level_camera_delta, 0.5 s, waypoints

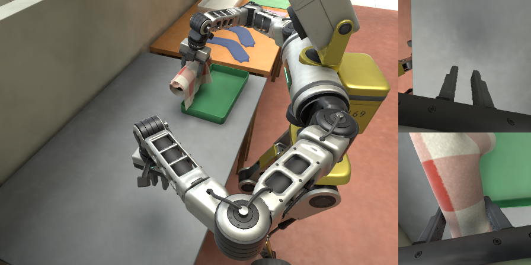R -38 615 934, -19 98 8, 89 21 -40, 60. L -115 642 416, 0 100 0, -92 0 39, 23. Base. Camera 1582, -1 72 69, 100 1 0

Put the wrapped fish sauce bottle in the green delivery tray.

R562517559500501500490 L500500500500500500500 B500500500
